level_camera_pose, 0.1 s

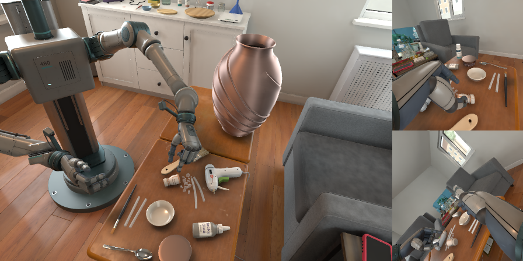R -231 533 442, 97 1 24, 24 -1 -97, 0, tips 64 96 79, 24 89 109, 5 93 116, -13 87 111, -33 76 96. L -36 576 498, -39 83 -39, -57 11 82, 19, tips 15 -21 122, 15 -74 123, 7 -37 86, -8 -31 78, -18 -32 70. Camera 661, 4 65 76, 100 -5 0
R442633360597501524524499403000t500500500i500500500m500500500r500500500l500500500 L491644374461583461443511582019t500500500i500500500m500500500r500500500l500500500

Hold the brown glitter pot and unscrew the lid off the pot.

Rt499501499i500501501r500501500l500501500 L489646374472590467447514584019
